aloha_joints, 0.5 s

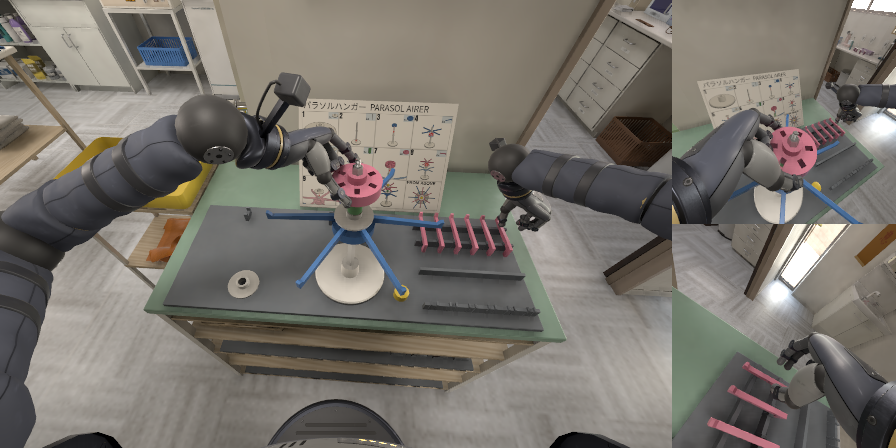R joints 83 50 -105 79 59 -92 129, 566 -443 89, 0 0 -100, -7 -100 0, 30, tips 15 24 124, 23 69 125, 6 69 126, -10 40 67, -21 39 59. L joints 69 38 -59 122 63 -64 81, 470 -24 317, -15 -64 -75, -97 23 0, 53, tips 15 -2 124, 15 -94 126, 7 -44 63, -10 -42 56, -22 -42 51. Torso joints 721. Base. Head 0 51. Camera 127 0 627, 63 0 -78, 0 -100 0
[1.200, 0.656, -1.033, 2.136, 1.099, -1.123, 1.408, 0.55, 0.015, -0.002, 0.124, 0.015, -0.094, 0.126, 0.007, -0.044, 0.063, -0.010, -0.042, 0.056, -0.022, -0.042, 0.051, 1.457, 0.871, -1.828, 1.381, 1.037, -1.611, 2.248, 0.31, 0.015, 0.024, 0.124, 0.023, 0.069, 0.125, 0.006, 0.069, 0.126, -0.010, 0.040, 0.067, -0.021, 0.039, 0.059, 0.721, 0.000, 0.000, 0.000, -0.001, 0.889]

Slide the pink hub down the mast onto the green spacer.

[1.190, 0.658, -1.037, 2.135, 1.091, -1.115, 1.405, 0.39, 0.016, -0.021, 0.125, 0.016, -0.074, 0.127, 0.007, -0.044, 0.063, -0.010, -0.042, 0.056, -0.021, -0.041, 0.052, 1.457, 0.871, -1.828, 1.380, 1.037, -1.610, 2.248, 0.31, 0.015, 0.024, 0.124, 0.023, 0.070, 0.125, 0.006, 0.069, 0.126, -0.010, 0.040, 0.067, -0.021, 0.039, 0.059, 0.721, 0.000, 0.000, 0.000, -0.001, 0.889]
